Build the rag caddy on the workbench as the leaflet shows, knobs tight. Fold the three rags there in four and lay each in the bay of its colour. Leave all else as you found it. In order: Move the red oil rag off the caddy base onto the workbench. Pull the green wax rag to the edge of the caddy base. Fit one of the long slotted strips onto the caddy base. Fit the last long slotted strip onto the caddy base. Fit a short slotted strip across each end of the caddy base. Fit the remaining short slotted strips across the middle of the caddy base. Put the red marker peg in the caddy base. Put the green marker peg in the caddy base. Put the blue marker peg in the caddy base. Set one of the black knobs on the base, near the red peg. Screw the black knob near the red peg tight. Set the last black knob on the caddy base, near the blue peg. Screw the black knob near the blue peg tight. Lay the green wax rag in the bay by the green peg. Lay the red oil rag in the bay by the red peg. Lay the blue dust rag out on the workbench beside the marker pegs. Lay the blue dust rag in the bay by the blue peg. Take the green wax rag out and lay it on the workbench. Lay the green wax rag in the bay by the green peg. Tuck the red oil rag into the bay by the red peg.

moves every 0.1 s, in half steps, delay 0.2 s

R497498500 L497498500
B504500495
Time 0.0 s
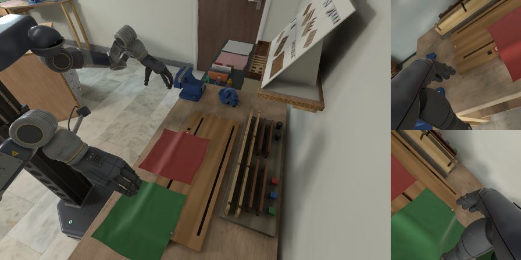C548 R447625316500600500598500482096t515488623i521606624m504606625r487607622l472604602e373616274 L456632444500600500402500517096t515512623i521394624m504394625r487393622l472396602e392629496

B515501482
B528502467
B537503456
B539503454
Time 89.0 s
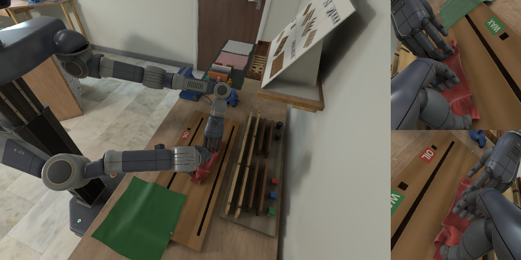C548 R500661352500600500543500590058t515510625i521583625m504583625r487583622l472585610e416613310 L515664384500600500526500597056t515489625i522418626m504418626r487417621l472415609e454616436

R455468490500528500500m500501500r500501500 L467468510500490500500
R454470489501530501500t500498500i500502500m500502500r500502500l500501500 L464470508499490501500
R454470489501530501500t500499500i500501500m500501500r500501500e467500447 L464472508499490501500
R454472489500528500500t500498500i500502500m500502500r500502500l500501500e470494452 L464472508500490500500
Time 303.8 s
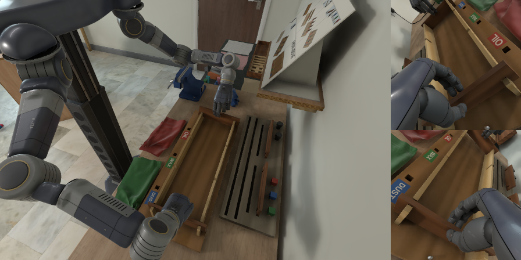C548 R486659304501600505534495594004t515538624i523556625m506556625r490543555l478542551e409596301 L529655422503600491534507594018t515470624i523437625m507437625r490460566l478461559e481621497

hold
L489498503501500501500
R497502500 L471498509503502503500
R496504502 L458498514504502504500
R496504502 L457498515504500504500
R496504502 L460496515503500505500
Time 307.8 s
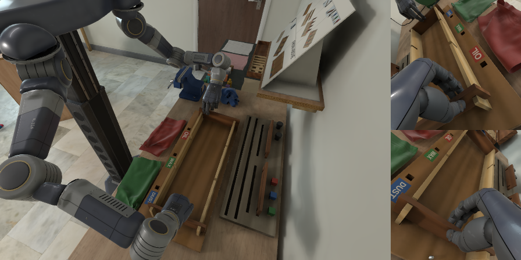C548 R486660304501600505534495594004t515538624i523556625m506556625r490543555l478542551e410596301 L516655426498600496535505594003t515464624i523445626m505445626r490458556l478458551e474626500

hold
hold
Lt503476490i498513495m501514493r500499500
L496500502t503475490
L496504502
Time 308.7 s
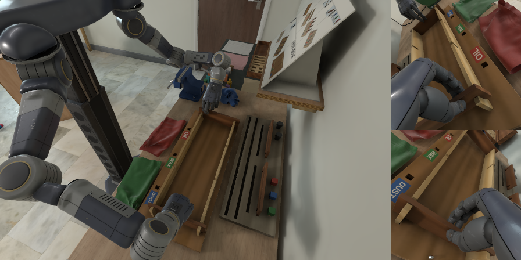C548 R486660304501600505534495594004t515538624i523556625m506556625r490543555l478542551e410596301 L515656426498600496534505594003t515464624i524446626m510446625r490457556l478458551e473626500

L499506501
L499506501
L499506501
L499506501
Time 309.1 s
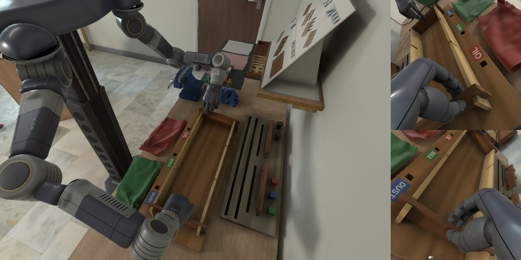C548 R486660304501600505534495594004t515537624i523556625m506556625r490543555l478542551e410596301 L515657426498600496534505594003t516464624i524446626m509446625r490457556l478458551e473627500

L499506501
Ri499490496 L499506501
L500506503
L500506503
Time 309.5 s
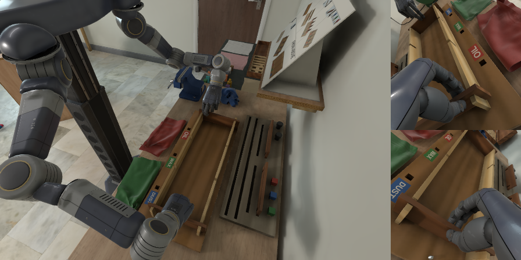C548 R486660304501600505534495594004t515537624i523556625m506556625r490543555l478542551e410596301 L515659426498600496534505594003t516464624i524446626m509446625r490457556l478458551e472627500

L499506501t503474489m496514492
L500506503
hold
L500502503
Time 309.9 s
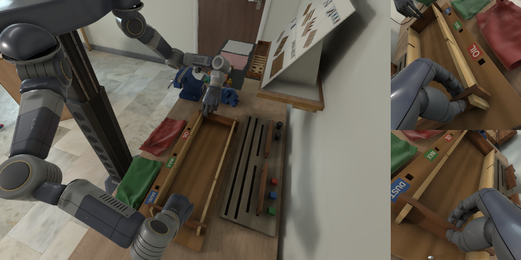C548 R486660304501600505534495594004t515537624i524556625m506556625r490543555l478542551e410596301 L515660426498600496535505594003t516464624i524446626m509446625r490457556l478458551e472627499

L500504503
hold
L501504501
L501504501
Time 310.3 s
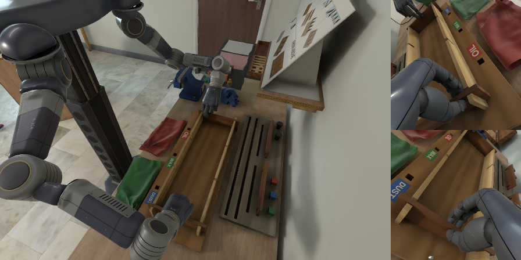C548 R486660304501600505534495594004t515537624i524556625m506556625r490543555l478542551e410596301 L515661426498600496535505594003t516464624i524446626m509446625r490457556l478458551e472628499

hold
L501506501
hold
L500506503
L500508503t504475489i497511495m496515492
L499506501
Lm499514493
Lm504512494
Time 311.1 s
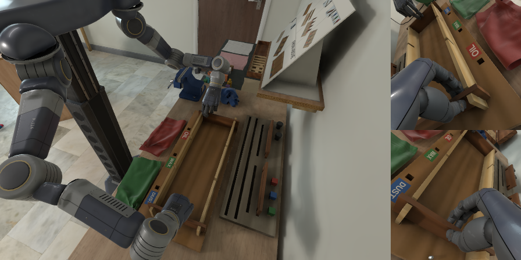C548 R486660304501600505534495594004t515537624i524556625m506556625r490543555l478542551e410596301 L515661426498600496535505594003t516464624i523445626m503446625r490457556l478458551e472628499

L499506501
Lt502476490i498512495m497515492
L495506503
L496504502
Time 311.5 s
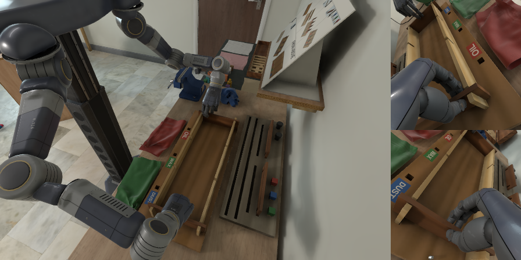C548 R486660304501600505534495594004t515537624i524556625m506556625r490543555l478542551e410596301 L515661426498600496535505594003t517463624i523445625m508445625r490457556l478458551e472628499

L496502502
hold
L496504502
hold
L496506502
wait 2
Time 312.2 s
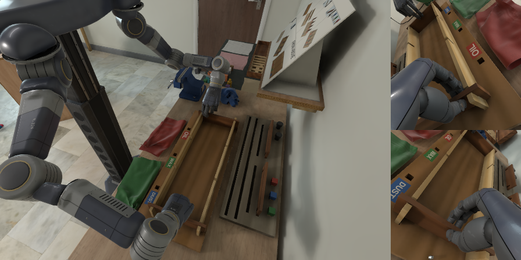C548 R486660304501600505534495594004t515537624i524556625m506556625r490543555l478542551e410596301 L515661426498600496534505594003t517463624i524445625m508446625r490457556l478458551e471628499

L494504500
hold
L496504502
hold
L496506502
Lt501476490i497511495m497516491
L496504502
L497502503m499515491
L499504504m502513493
L500506503
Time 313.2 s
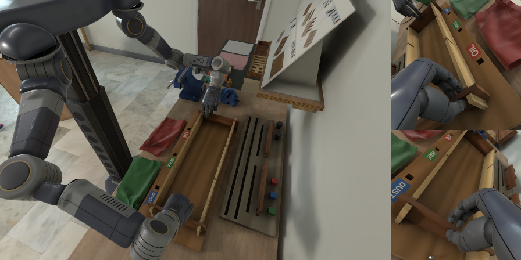C548 R486660304501600505534495594004t515537624i524556625m506556625r490543555l478542551e410596301 L515661426498600496535505594003t515463624i523445625m502446625r490457556l478458551e471628499

hold
L499506501
hold
L503504503
L500502503t502477491i498512495m503514492
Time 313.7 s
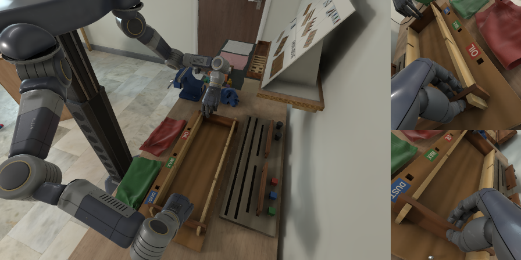C548 R486660304501600505534495594004t515537624i524556625m506556625r490543555l478542551e410596301 L515661426498600496535505594003t515463624i523445625m502445625r490457556l478458551e471628499

L499504501
L496506502
L496506502t500476491m497515492
hold
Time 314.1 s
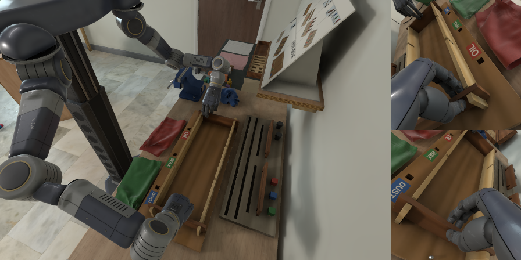C548 R486660304501600505534495594004t515537624i524556625m506556625r490543555l478542551e410596301 L515661426498600496535505594003t516464624i524445625m509446625r490457556l478458551e471628499

Rt503519493 L497506503
L499504501
hold
L497504500
Lt501476490i498511496m496515491
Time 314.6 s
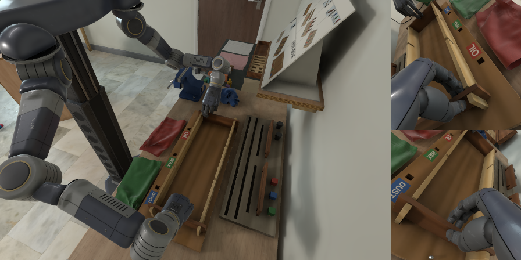C548 R486660304501600505534495594004t516537624i524556625m506556625r490543555l478542551e410596301 L515661426498600496534505594003t516464625i524446625m509446625r490457556l478458551e472628499

L497506500
hold
L500506500i497510496m501514493
L499504499
hold
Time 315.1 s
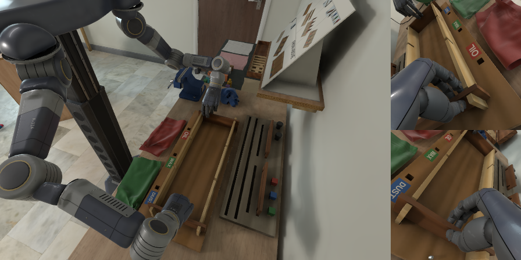C548 R486660304501600505534495594004t516537624i524556625m506556625r490543555l478542551e410596301 L515661426498600496535505594003t515464624i525446625m503446625r490457556l478458551e472628499

hold
L497504500
hold
L499506501
L499502499
Lt501475490i497511495m504514492
L497504500
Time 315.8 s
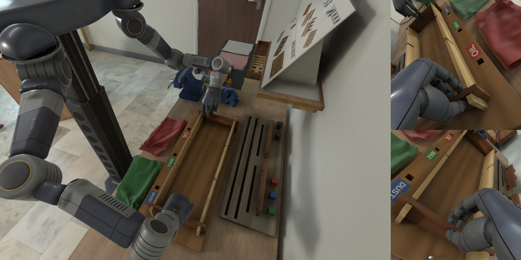C548 R486660304501600505534495594004t516537624i524556625m506556625r490543555l478542551e410596301 L515661426498600496535505594003t515464624i524446625m501446625r490457556l478458551e472628499

L496504502
L496506502
hold
L496508502
L494506500
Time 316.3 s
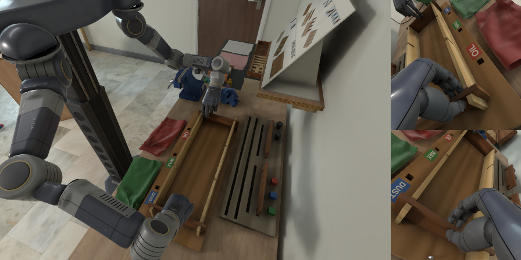C548 R486660304501600505534495594004t516537624i524556625m506556625r490543555l478542551e410596301 L515661426498600496534505594003t515464624i524446625m505446625r490457556l478458551e471628499

L496504502
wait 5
L495502503t500475490
L493502505
hold
L498500506
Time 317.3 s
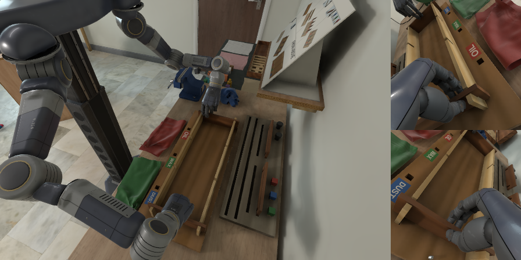C548 R486660304501600505534495594004t516537624i524556625m506556625r490543555l478542551e410596301 L515661426498600496534505594003t515464624i524446625m505446625r490457556l478458551e471628499

hold
L499500504
L502498504
L503500505
L502502504
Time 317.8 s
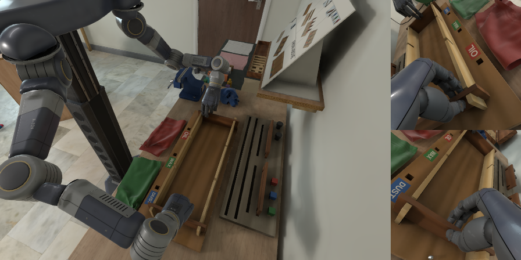C548 R486660304501600505534495594004t516538624i524556625m506556625r490543555l478542551e410596301 L515661427498600496534505594003t515464624i524445625m505445625r490457556l478458551e471628499

L502504504
L500506503
hold
L497508503
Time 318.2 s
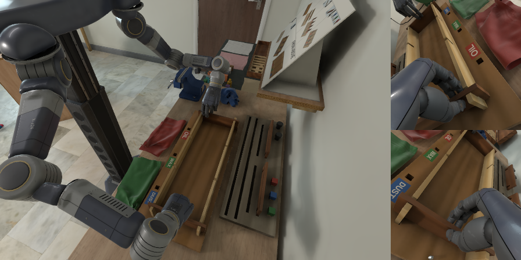C548 R486660304501600505534495594004t516538624i524556625m506556625r490543555l478542551e410596301 L515661427498600495535505594003t515463624i524445625m505445625r490457556l478458551e471628499

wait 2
L500506503
Ri497489495
Lt499477490i497513495
L499506501
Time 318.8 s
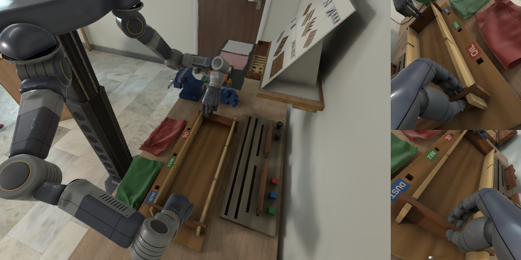C548 R486660304501600505534495594004t516538624i523556625m506556625r490543555l478542551e410596301 L515661427498600495535505594003t515463624i524445625m505445625r490457556l478458551e471628499

L500504503
L504502504
L506502502
L506500502
L503498503
L500502503
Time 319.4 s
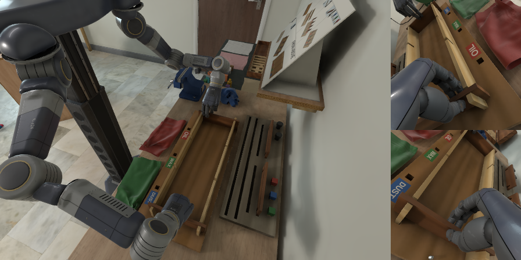C548 R486660304501600505534495594004t515538624i523556625m506556625r490543555l478542551e410596301 L515661427498600496535505594003t515463624i524445625m505445625r490457556l478458551e472628499

L500504503
L499506501
hold
L500506503
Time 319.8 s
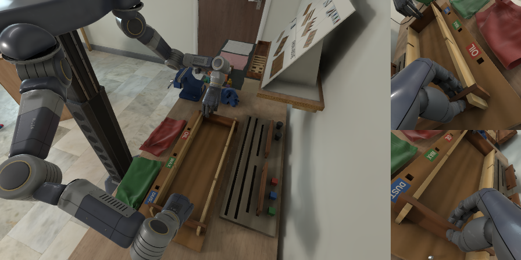C548 R486660304501600505534495594004t515538624i523556625m506556625r490543555l478542551e410596301 L515661426498600495535505594003t515464624i524446625m505445625r490457556l478458551e471628499

L501504501
L504504498
L506502500
L504500498
L501500499
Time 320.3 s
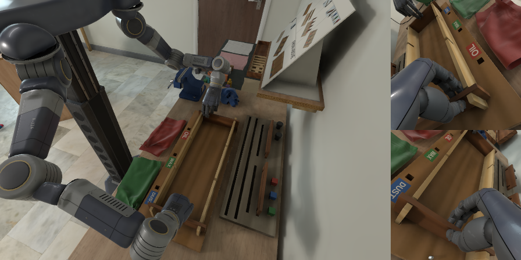C548 R486660304501600505534495594004t515538624i523556625m506556625r490543555l478542551e410596301 L515661426498600496535505594003t515464624i524446625m505446625r490457556l478458551e472628499

L500502500
L497504500
L497506500
hold
L500506500
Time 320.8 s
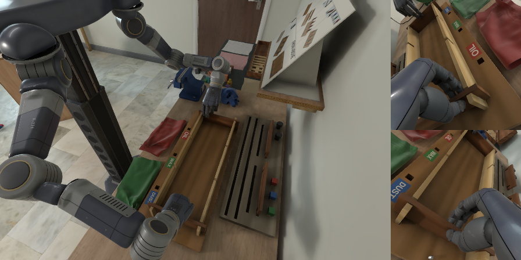C548 R486660304501600505534495594004t515538624i523556625m506556625r490543555l478542551e410596301 L515661426498600496534505594003t515464624i524446625m505446625r490457556l478458551e471628499

L500504497
L500502494
L501502496
L500500497
L497500500
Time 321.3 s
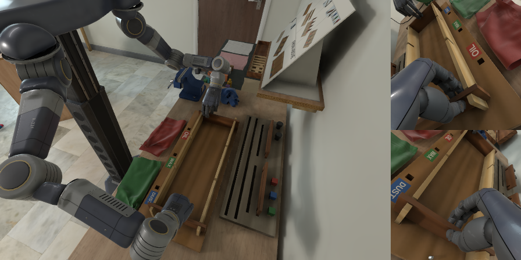C548 R486660304501600505534495594004t515537624i523556625m506556625r490543555l478542551e410596301 L515661426498600496535505594003t515464624i524446625m505446625r490457556l478458551e472628498

L497504500t498476490
hold
L497506500
hold
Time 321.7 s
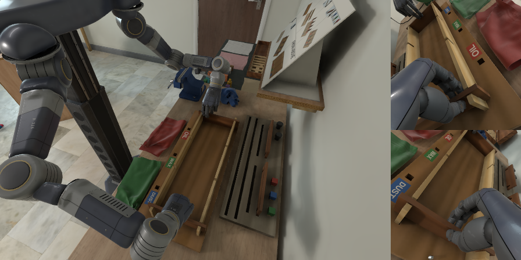C548 R486660304501600505534495594004t515537624i523556625m506556625r490543555l478542551e410596301 L515661426498600496534505594003t515464624i524446625m505446625r490457556l478458551e471628499

L496504499
L497502497
L496502496
L493500499
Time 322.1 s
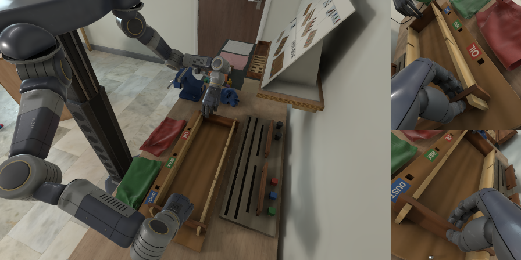C548 R486660304501600505534495594004t515537624i523556625m506556625r490543555l478542551e410596301 L515661426498600496534505594003t515465624i524446625m505446625r490457556l478458551e471628498

L494500500
L497502500
L500504500
hold
L499506501
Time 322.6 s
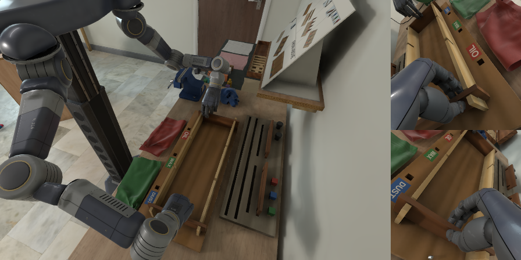C548 R486660304501600505534495594004t515537624i523556625m506556625r490543555l478542551e410596301 L515661426498600496534505594003t514465624i523446625m505446625r490457556l478458551e471629498

hold
L496504502
Rt502519493i499490496 L496502504
hold
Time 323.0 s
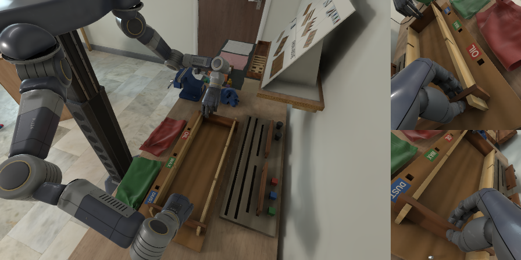C548 R486660304501600505534495594004t515537624i523556625m506556625r490543555l478542551e410596301 L515661426498600496534505594003t514465624i523446625m505446625r490457556l478458551e471629499

L496500507
L495500509
hold
L498498506t499475490i497513494
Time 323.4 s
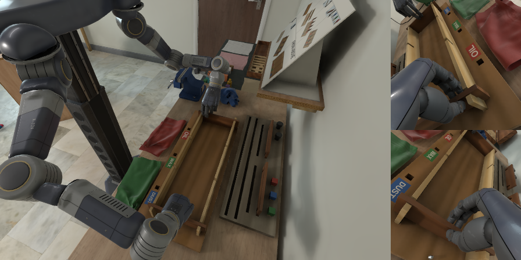C548 R486660304501600505534495594004t515537624i524556625m506556625r490543555l478542551e410596301 L514661426498600495534505594003t514464624i523446625m505446625r490457556l478458551e470629499

L499500504
L499502504
L499504501
L499506501
L499508501
L499508504
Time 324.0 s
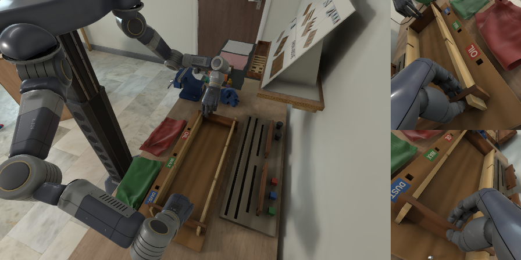C548 R486660304501600505534495594004t515538624i524556625m506556625r490543555l478542551e410596301 L514661426498600495534505594003t514464624i523446625m505446625r490457556l478458551e470629499

L503504505
L502504504
L499504501
L499506501
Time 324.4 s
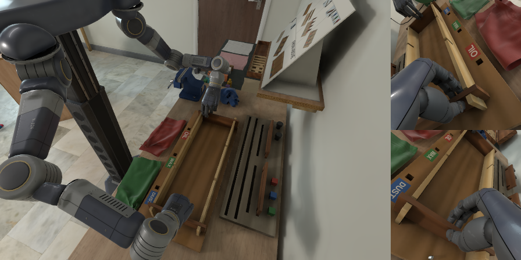C548 R486660304501600505534495594004t516538624i524556625m506556625r490543555l478542551e410596301 L514661427498600495535505594003t514464624i523446625m505446625r490457556l478458551e471629499

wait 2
L500506503
L503504505
L506502505
L507502507
L506500505
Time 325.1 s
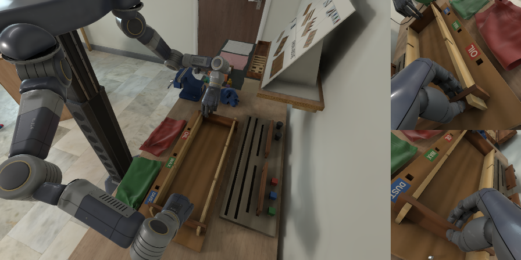C548 R486660304501600505534495594004t516538624i524556625m506556625r490543555l478542551e410596301 L515661427498600495535505594003t514464624i523446625m505446625r490457556l478458551e471629499

L500500503
L500504503
hold
L499506501
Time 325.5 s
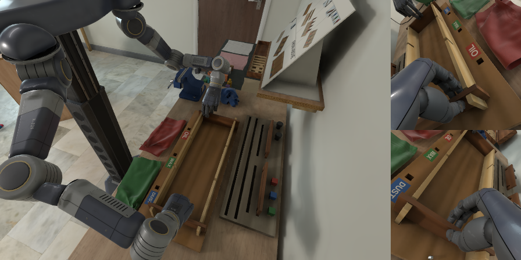C548 R486660304501600505534495594004t516538624i524556625m506556625r490543555l478542551e410596301 L515661426498600495535505594003t514464624i523446625m505446625r490457556l478458551e471629499

hold
L502504504
L506502502
hold
L506500502
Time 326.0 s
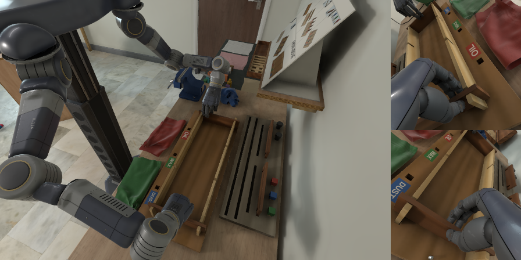C548 R486660304501600505534495594004t515538624i524556625m506556625r490543555l478542551e410596301 L515661426498600496535505594003t514464624i523446625m505446625r490457556l478458551e471629498

hold
L501502501
Rt503519493m499489494 L500504503
L500506503
Lt500476491i497514494
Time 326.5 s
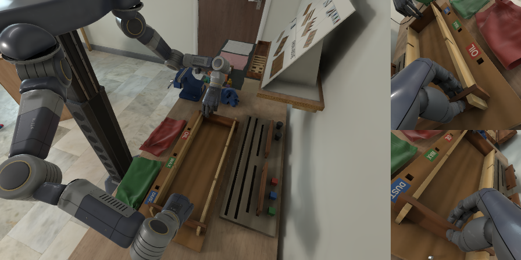C548 R486660304501600505534495594004t516538624i524556625m506556625r490543555l478542551e410596301 L515661426498600496535505594003t514464624i523446625m505446625r490457556l478458551e471629498

L501506501
L503504500
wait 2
Rt502512496i498494498m499494497 L503502500t500485495i499508497m500509496
Rt500502500i500499500m500499500 L503500500t500497499i500501499m500502499
Rt500499500i500501500m500501500 L503498500t500501500i500499500m500499500
Rt500498500i500502500m500502500 Lt499502500i499498500m500498500
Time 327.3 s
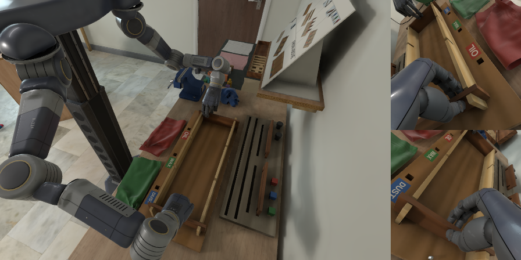C548 R486660304501600505534495594005t516537624i524557625m506557625r490543555l478542551e410596301 L515661426498600496535505594004t515465625i523446625m505446625r490457556l478458551e471629498

Rt500497499i500503499m500503499 L501498501t499503500i500497500m500497500
Rt500493500i500506500m500506500r500499501l500499501 Lt500505500i500493500m500493500r500501501l500501501
Rt500494500r500499502 Li501493500m501493500r500500503
Rr500499505l500499504 Lr500501504l501502505
